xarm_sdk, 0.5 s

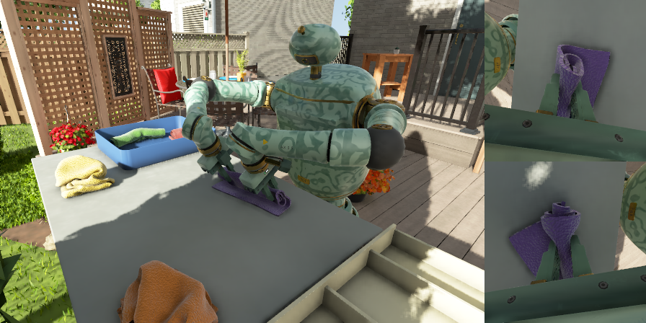R 494 -40 837, -53 -1 -85, -84 -11 53, 16. L 472 133 840, -51 -1 -86, 86 6 -51, 16. Base. Camera 975 620 1232, -58 -72 -39, -78 62 1
right.set_servo_cartesian([494.4, -40.4, 837.4, 148.2, 3.1, -84.3])
right.set_gripper_position(124)
left.set_servo_cartesian([472.2, 132.9, 840.0, -149.6, -1.4, 93.1])
left.set_gripper_position(126)
base.move(0.0, 0.0, 0.0)

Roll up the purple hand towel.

right.set_servo_cartesian([508.3, -40.6, 832.5, 151.5, 2.6, -84.1])
right.set_gripper_position(353)
left.set_servo_cartesian([482.8, 133.1, 835.6, -152.8, -1.3, 93.3])
left.set_gripper_position(324)
base.move(0.0, -0.1, 0.0)
